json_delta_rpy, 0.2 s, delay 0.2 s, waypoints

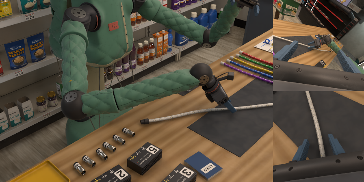R 915 -220 25, 50 45 -74, 67 -74 0, 54. L 787 144 308, 40 -90 -16, -82 -43 37, 110. Camera 1272 -1365 828, -49 68 -54, 81 59 0

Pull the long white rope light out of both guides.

{"right": {"position": {"x": -23.0, "y": -15.0, "z": 60.2}, "rotation": {"roll": 0.2, "pitch": -0.4, "yaw": 0.1}, "grip": 0.67}, "left": {"position": {"x": -0.1, "y": -0.5, "z": 0.0}, "rotation": {"roll": 0.0, "pitch": -0.1, "yaw": 0.0}}}
